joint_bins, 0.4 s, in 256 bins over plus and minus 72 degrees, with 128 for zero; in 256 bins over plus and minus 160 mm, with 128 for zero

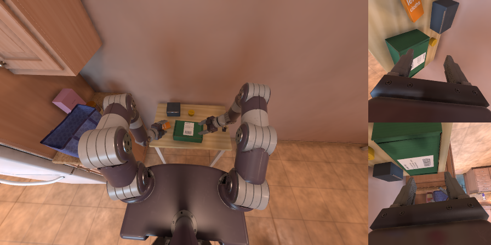R joints 8 55 14 100 -105 -46 10, 448 -84 177, 5 69 -72, -100 0 -7, 65. L joints 14 21 70 94 -36 -58 -81, 442 165 188, 73 -34 -60, 62 -4 78, 70. Torso joints 859. Base. Camera 13 4 922, 54 3 -84, 6 -100 0

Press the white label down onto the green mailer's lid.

139 123 125 131 113 123 134 189 128 128 128 128 128 128 128 190 128 128 128 128
